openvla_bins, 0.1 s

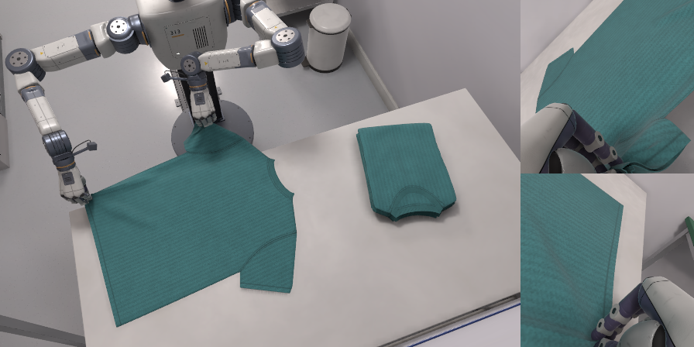R -602 81 1428, 4 47 88, 21 86 -46, 0, tips 14 42 124, 23 51 126, 8 54 127, -12 47 122, -27 49 109. L -211 -183 1487, 4 46 88, -17 -87 46, 0, tips 16 -37 124, 22 -50 125, 3 -45 124, -12 -47 122, -27 -49 109. Base. Camera 1333, -4 -46 -89

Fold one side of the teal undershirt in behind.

127 125 130 128 128 128 0 128 128 128 128 128 128 128 128 128 128 128 128 128 128 128 128 127 129 128 128 129 0 128 128 128 128 128 128 128 128 128 128 128 128 128 128 128 128 128 128
